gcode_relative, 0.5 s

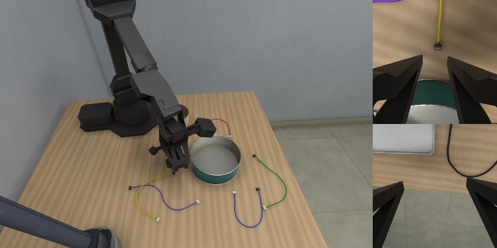R 395 -471 197, -3 -5 -100, -5 100 -5, 66. L 195 192 52, 0 0 -100, -18 98 0, 26. Camera 193 -163 564, 8 70 -70, 99 -13 -2

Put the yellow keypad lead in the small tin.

T2 G91 G1 X0.2 Y-1.9 Z-4.1 A-0.1 B-0.1 C0.2 S25.8
